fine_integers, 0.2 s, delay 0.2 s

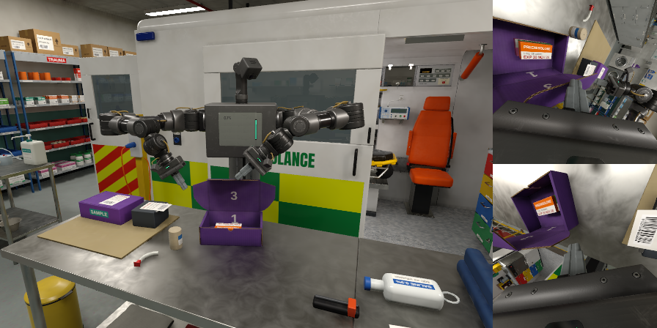R 423 -213 183, 0 52 -85, 0 -85 -52, 0. L 499 28 257, 0 -74 -67, 0 -67 74, 0. Base. Camera 1542 139 586, -96 -8 -26, -8 100 -1
42330,-21269,18295,-25951,0,5,0,49871,2769,25691,23012,-41,41,0,0,0,0

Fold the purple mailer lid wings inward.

42249,-21235,18382,-25952,-6,-6,0,49748,2860,23955,23103,-15,16,0,-7,0,3
